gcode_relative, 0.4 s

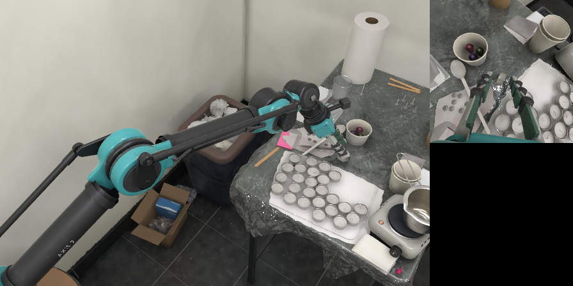R 1132 -416 58, 33 -48 -82, -82 -58 0, 40. Camera 292 -620 993, 51 42 -75, 60 -80 -4

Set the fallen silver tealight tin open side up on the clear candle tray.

G91 G1 X-2.6 Y-2.3 Z6.0 A0.1 B-0.1 C15.7 S55.4
